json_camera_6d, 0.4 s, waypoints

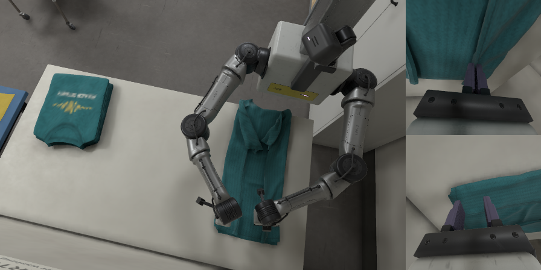R 78 315 1015, -4 34 94, 22 -92 34, 40. L 257 358 1044, 16 48 86, 99 -2 -17, 2. Base. Camera 1138, 3 -34 -94
{"right": {"position": [0.078, 0.315, 1.015], "rotation": [-0.976, -0.217, 0.035, 0.216, -0.916, 0.338], "gripper": 0.040}, "left": {"position": [0.257, 0.358, 1.044], "rotation": [0.065, -0.877, 0.475, 0.985, -0.019, -0.171], "gripper": 0.002}, "base": [0.000, 0.000, 0.000]}

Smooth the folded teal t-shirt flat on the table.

{"right": {"position": [0.078, 0.315, 1.015], "rotation": [-0.976, -0.217, 0.036, 0.216, -0.916, 0.338], "gripper": 0.040}, "left": {"position": [0.240, 0.357, 1.051], "rotation": [0.066, -0.875, 0.480, 0.984, -0.022, -0.177], "gripper": 0.000}, "base": [0.000, 0.000, 0.000]}
